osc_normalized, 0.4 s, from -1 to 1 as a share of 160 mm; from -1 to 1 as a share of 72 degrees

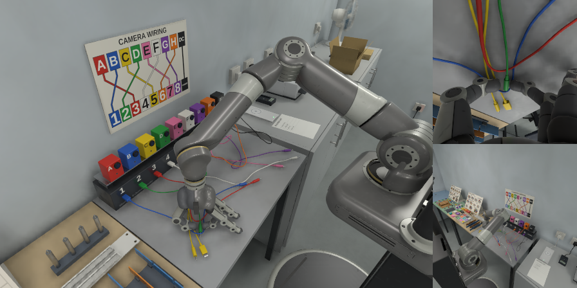R 398 436 856, -13 6 -99, -61 -79 3, 16, tips 0 -20 157, 30 123 159, 0 19 160, -30 122 160. Base. Camera 1 725 1558, 59 -54 -60, -67 -75 1

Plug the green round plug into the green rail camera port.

[0.001, -0.004, 0.000, 0.000, 0.000, 0.000, 0.85, 0.000, 0.028, 0.000, 0.000, 0.000, 0.000, 0.000, -0.032, -0.001, 0.000, 0.000, 0.000, 0.000, 0.000, 0.000]
